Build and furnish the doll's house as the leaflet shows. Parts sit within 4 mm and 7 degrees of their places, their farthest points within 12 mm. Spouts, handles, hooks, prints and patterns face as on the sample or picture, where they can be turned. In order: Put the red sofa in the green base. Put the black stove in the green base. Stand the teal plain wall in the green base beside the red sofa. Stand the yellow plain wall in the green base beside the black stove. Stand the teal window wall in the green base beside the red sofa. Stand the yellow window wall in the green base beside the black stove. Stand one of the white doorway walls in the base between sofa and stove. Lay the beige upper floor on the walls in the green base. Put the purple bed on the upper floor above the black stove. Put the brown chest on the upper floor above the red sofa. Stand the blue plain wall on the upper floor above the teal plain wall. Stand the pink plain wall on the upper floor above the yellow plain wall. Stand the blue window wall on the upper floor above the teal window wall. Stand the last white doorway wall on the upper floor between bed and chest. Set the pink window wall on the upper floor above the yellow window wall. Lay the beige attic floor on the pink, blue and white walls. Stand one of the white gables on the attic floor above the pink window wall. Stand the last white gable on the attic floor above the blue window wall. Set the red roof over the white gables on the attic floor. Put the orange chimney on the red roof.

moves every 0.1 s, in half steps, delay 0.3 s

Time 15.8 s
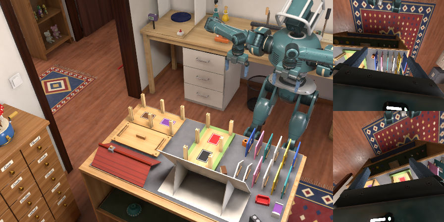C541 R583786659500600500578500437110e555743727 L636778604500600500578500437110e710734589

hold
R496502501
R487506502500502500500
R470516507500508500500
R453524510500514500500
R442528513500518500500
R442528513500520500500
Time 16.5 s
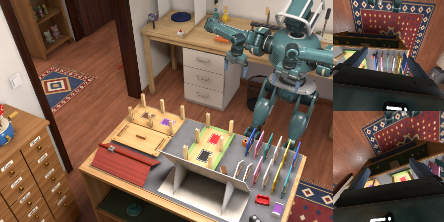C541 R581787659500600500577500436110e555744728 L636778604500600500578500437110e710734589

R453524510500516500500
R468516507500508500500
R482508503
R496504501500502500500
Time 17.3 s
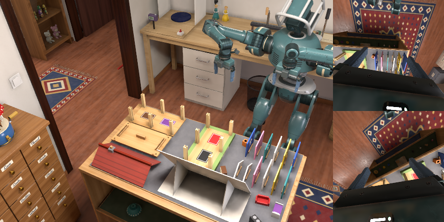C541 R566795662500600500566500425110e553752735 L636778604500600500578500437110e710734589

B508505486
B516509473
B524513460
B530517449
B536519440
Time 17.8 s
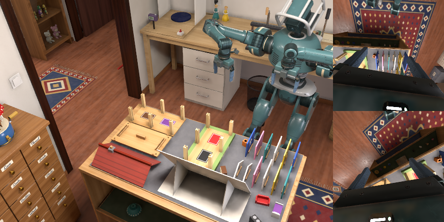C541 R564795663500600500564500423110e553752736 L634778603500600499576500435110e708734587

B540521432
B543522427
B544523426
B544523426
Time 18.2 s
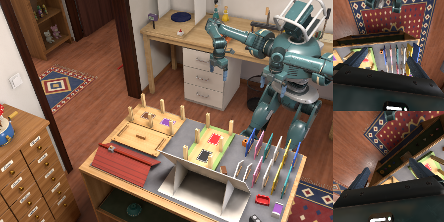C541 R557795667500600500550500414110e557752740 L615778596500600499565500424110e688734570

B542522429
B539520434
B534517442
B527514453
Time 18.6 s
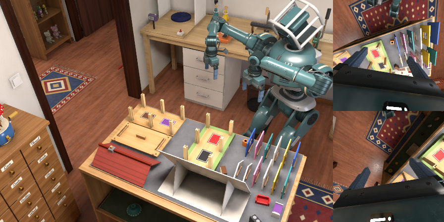C541 R547795674500600500529500404110e564752745 L588778592500600500546500411110e654734550

B520511464
B513508477
B506504490
hold
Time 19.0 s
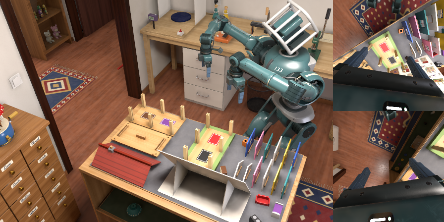C541 R541795681500600500513500401110e570752749 L568778593500600500531500405110e623734541

hold
hold
hold
hold
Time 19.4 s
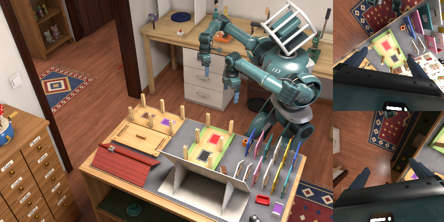C541 R540795682500600500510500401110e571752749 L565778594500600500528500404110e616734539

hold
L503506488500500500467
L507512472500498500500
L513524450500494500500
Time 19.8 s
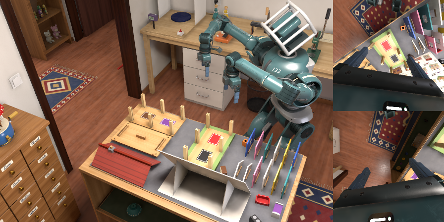C541 R540795682500600500510500401110e571752749 L565778594500600500528500404110e616734539

L519534428500490503500
L523542413498480504500e558532444
L524544408498472507500e565532447
L522544406498466507500e567536450
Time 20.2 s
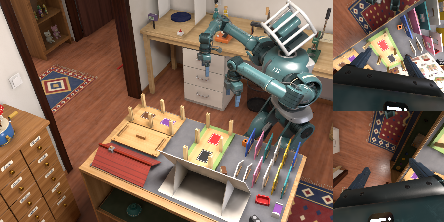C541 R540795682500600500510500401110e571752749 L567782586499600499531500405087e619736535

L522544406496464505500e565540457
L522544406495464506500e564544462
L524542408495464506500e563544468
L525544406495464506500e561542475
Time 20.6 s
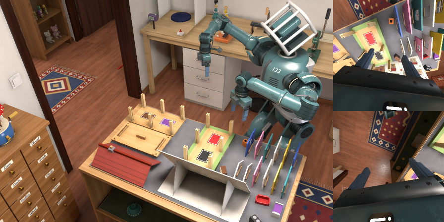C541 R540795682500600500510500401110e571751749 L572791565495600497551500414077e633744523

L525544406494464505500e559542479
L524544408494464505500e555540484
L524544405494462505500e552538489
L524542405492464503500
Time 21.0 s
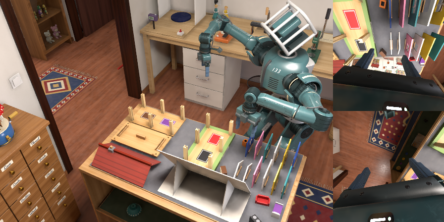C541 R540795682500600500510500401110e571752749 L577801545491599492572501431077e647754516

L524542405492466503500
L526546404494470502500
L525548406494476502500
L524550408497486502500
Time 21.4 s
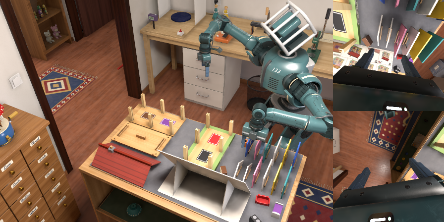C541 R540795682500600500510500401110e571752749 L583810524492598485588500453077e659762513

L523554410498494501500
L520564416
L515570426
L508568444
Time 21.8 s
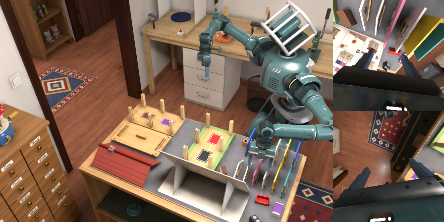C541 R540795682500600500510500401110e571752749 L589821503493598481594500467077e667769512

L503560463
L499546478498498501500
L497532490
L498516497
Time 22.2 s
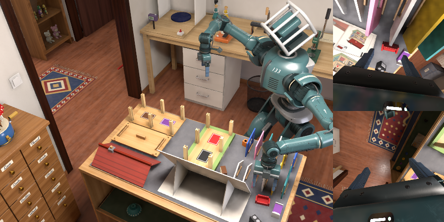C541 R540795682500600500510500401110e571752749 L592836489493598481594500467077e670773513

hold
hold
hold
hold
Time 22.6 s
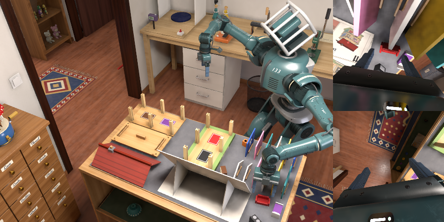C541 R540795682500600500510500401110e571752749 L591842487493598480595500467077e668773512

L502512496500502500500
L504524492499502498500
L503538490499502498500
L500546490
L498538491
L498526494
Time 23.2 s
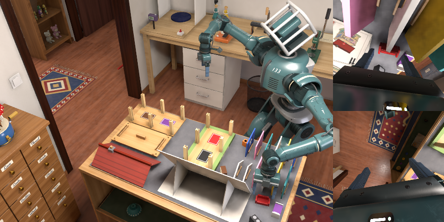C541 R540795682500600500510500401110e571752749 L592845486494598480594499467077e667773512

hold
L500504500
L500500500
L500500500500500500482
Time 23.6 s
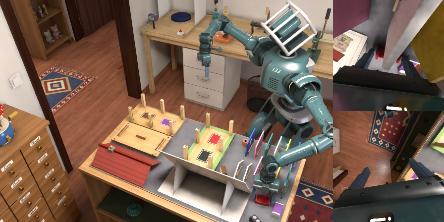C541 R540795682500600500510500401110e571752749 L592853484494598480594499466077e665774512

hold
hold
hold
hold
L500500500500500500493
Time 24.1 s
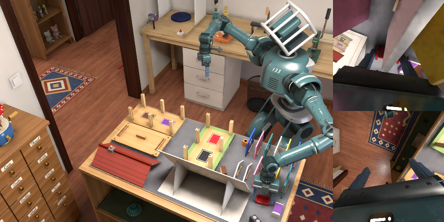C541 R540795682500600500510500401110e571752749 L592853484493598480594499466066e665774512

L500494500
L500482500500500500504
L498464501
L500448503500498500500
L499432508500492500500
L495414516500486500500
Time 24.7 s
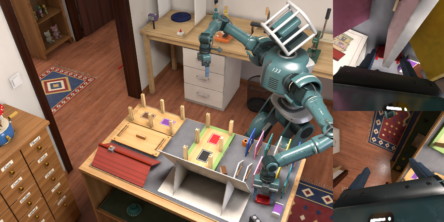C541 R540795682500600500510500401110e571752749 L592851484493598480594499466065e665774512

L489408528500480500500
L484414539502472499500
L480426550502466499500
L475442561502464499500
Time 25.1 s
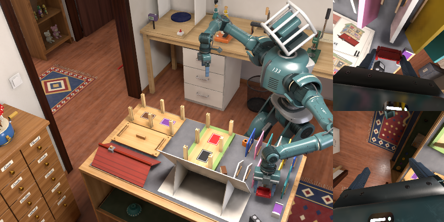C541 R540795682500600500510500401110e571752749 L591837486494598479596500471065e668773512

L473458567499464498500e458470501
L469472573499464498500
L467482577500464500500
L469490578501464502500
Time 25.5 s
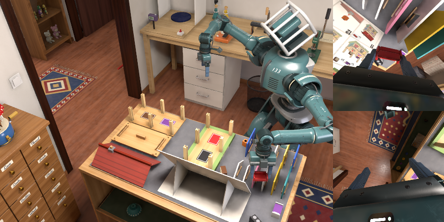C541 R540795682500600500510500401110e571752749 L587820497499598479600500495065e663769512

L467494577500464500500
L466496578500464500500
L467494579500464500500
L467494579501464502500e440474520
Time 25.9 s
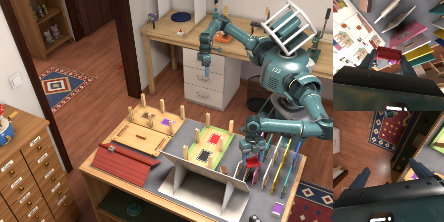C541 R540795682500600500510500401110e571752749 L580816513505598479598500522065e652763513

L467494579503464500500
L466494578502464499500
L466494578500464500500
L465494581500464500500
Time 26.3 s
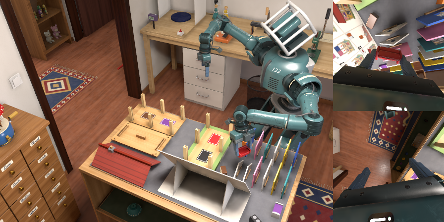C541 R540795682500600500510500401110e571752749 L572815530510598480588500547065e638759516

L464494582500466500500
L463494585500466500500
L461496589501468502500
L459500593501474502500e438488554
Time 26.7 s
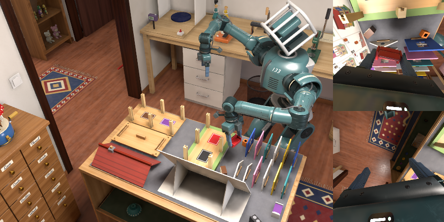C541 R540795682500600500510500401110e571752749 L565813548515598484572500569065e624755523

L458514591500484500500
L460532584498492501500
L465554573500496500500
L471574559
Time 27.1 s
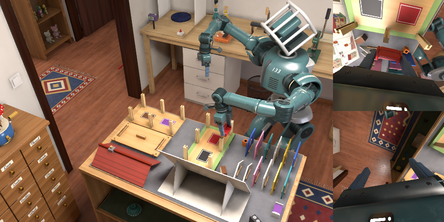C541 R540795682500600500510500401110e571752749 L556813567518598489554500584065e610753533

L479586543501500502500
L486586525
L494574512
L498556504
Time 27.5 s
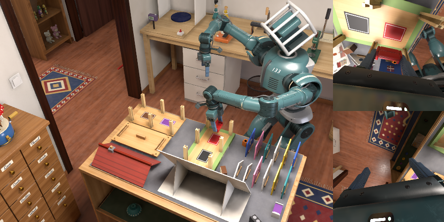C541 R540795682500600500510500401110e571752749 L548824584519598489551500586065e598758545

L500540503
L498530501
L500520500
hold
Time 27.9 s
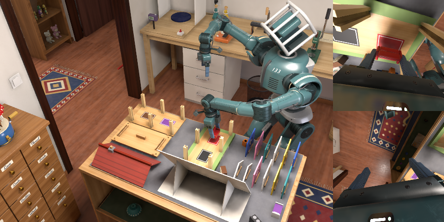C541 R540795682500600500510500401110e571752749 L547840588518598489551500586065e594766548

hold
hold
L499500498
L499504498
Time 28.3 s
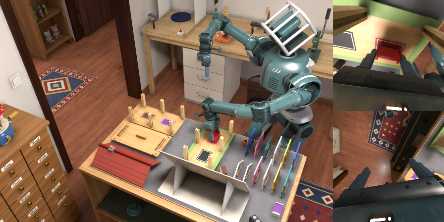C541 R540795682500600500510500401110e571752749 L547845588518598489551500586065e593769548

L500508500
L498510501
L498510501
L500510500
L500508500
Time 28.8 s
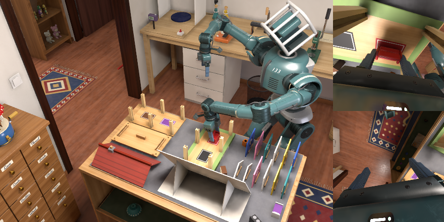C541 R540795682500600500510500401110e571752749 L547845588518598489551500586065e593769548

hold
hold
L501500502500500500512
hold
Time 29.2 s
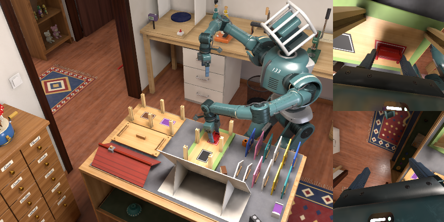C541 R540795682500600500510500401110e571752749 L546847588518598489551500586065e593770549

L500500500
hold
L498496501
L497484502
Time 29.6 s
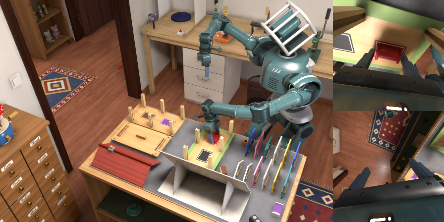C541 R540795682500600500510500401110e571752749 L547848588518598489551500586077e593770549

L495464504
L491440504e499462508
L492426496501496502485e506458498
L499418476502490503500e522460476
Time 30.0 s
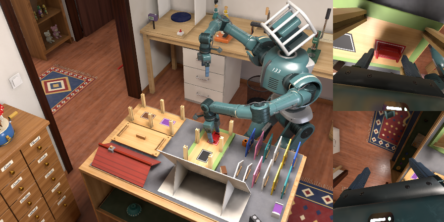C541 R540795682500600500510500401110e571752749 L546845588518598489551500586077e593770549

L509424451504484505500e538462457
L515436436504476509500
L519448428504470512500
L521458427504468512500
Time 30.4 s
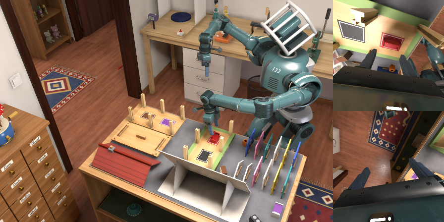C541 R540795682500600500510500401110e571752749 L545829585517598491546500589062e595761547

L521464427504468512500
L522468426502468513500
L524472425501466512500
L522474426501466512500
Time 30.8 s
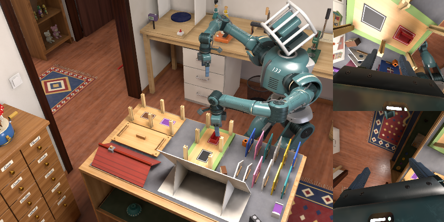C541 R540795682500600500510500401110e571752749 L549818569509600497525500597062e607756534

L523476423500468513500
L524478422500468513500
L524480422500468513500e564502472
L523480420497468512500e560502477
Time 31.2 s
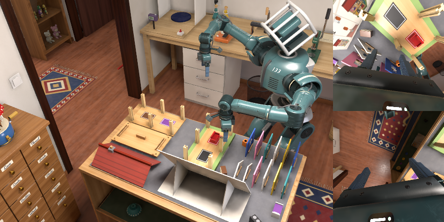C541 R540795682500600500510500401110e571752749 L554812553499600499500501600062e622755524

L525484419497468512500e560508480
L525486416497466512500
L527486413496468511500
L531488407494474509500
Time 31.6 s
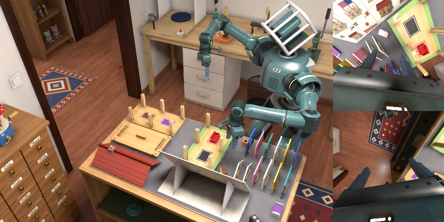C541 R540795682500600500510500401110e571752749 L559807535490599497476501597062e636756517

L533492403495482506500
L533494401497490502500
L533498401498496501500
L533502403
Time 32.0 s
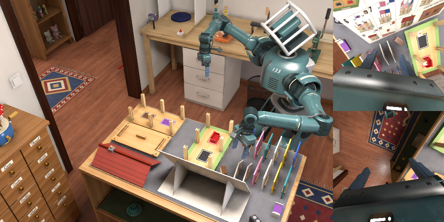C541 R540795682500600500510500401110e571752749 L566804515483598491455501589062e649759514

L534506402e522504499
L533512403
L528522404
L525536406
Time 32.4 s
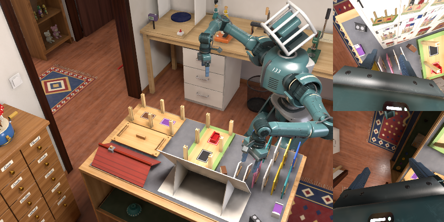C541 R540795682500600500510500401110e571752749 L573804494482598490452501588062e656763513

L520548413
L514562422
L507576435
L497588450
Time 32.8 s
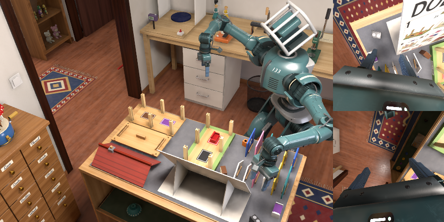C541 R540795682500600500510500401110e571752749 L580810473483598490452501588062e657765512

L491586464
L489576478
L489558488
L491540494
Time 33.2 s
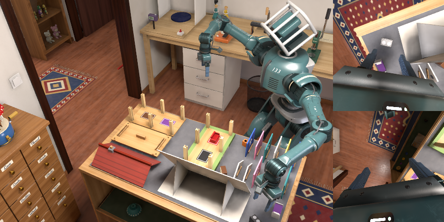C541 R540795682500600500510500401110e571752749 L581827460483598490453501588062e651768512

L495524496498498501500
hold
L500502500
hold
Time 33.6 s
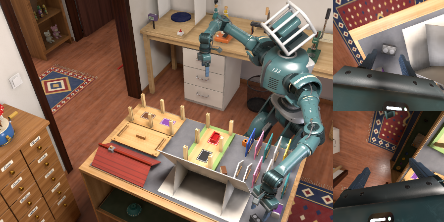C541 R540795682500600500510500401110e571752749 L580839457483598489453501588062e644773513

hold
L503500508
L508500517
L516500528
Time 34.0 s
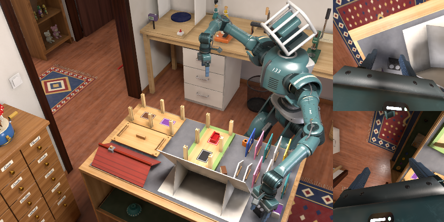C541 R540795682500600500510500401110e571752749 L579839457483598489452502588062e644773513

L523500540
L524500542
L520498537
L514500529502498499500
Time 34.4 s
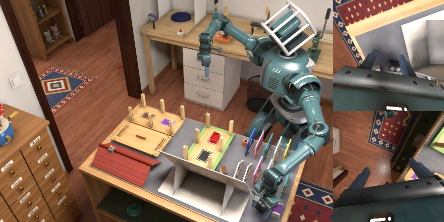C541 R540795682500600500510500401110e571752749 L582840462483598489452502588062e649773512

L510500520
L506500511
hold
hold
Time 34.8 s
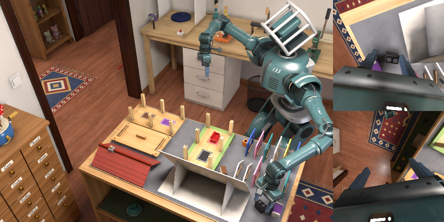C541 R540795682500600500510500401110e571752749 L586839469483598489451502587062e660773512

hold
L502500506
L505500514
L511500522498498501500
L513500528
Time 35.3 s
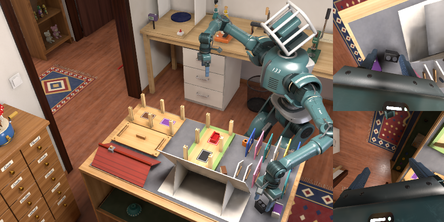C541 R540795682500600500510500401110e571752749 L586839470483598489451502587062e661773512

L512500523500498500500
L509500516
L504502509
hold
